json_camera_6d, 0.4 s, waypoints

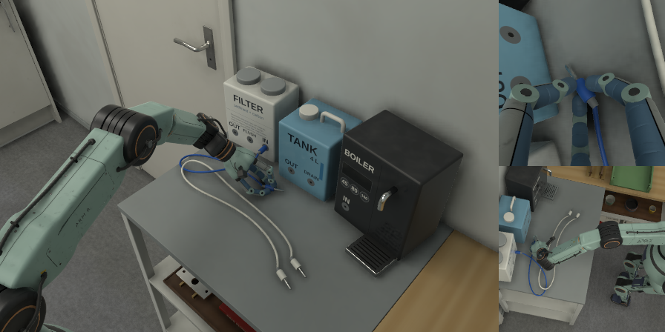R 54 56 1296, 73 59 34, -65 43 63, 14, tips 0 -15 146, 14 5 146, -14 5 146. Camera 943, -4 -73 -68
{"arm": {"position": [0.054, 0.056, 1.296], "rotation": [-0.228, 0.680, -0.697, -0.646, 0.430, 0.631], "gripper": 0.014, "thumb": [0.000, -0.015, 0.146], "index": [0.014, 0.005, 0.146], "middle": [-0.014, 0.005, 0.146]}}

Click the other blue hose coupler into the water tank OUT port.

{"arm": {"position": [0.055, 0.058, 1.297], "rotation": [-0.228, 0.679, -0.698, -0.647, 0.430, 0.630], "gripper": 0.000, "thumb": [0.000, -0.006, 0.141], "index": [-0.002, -0.001, 0.137], "middle": [0.001, -0.001, 0.138]}}
